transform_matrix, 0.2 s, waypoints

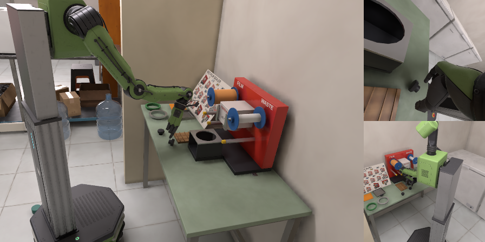R 450 -288 76, -3 32 -95, -76 -62 -19, 37, tips 14 11 125, 15 82 126, 7 44 74, -10 40 66. Base. Camera -342 -1272 775, 59 68 -44, 78 -62 8
matrix: 0.647 -0.762 -0.030 0.450 -0.715 -0.620 0.324 -0.288 -0.266 -0.188 -0.945 0.076; gripper: 0.037; thumb: 0.014 0.011 0.125; index: 0.015 0.082 0.126; middle: 0.007 0.044 0.074; ring: -0.010 0.040 0.066
base: 0.000 0.000 0.000

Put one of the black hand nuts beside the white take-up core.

matrix: 0.642 -0.763 -0.079 0.449 -0.699 -0.625 0.347 -0.299 -0.314 -0.168 -0.934 0.061; thumb: 0.015 0.011 0.125; middle: 0.007 0.044 0.075
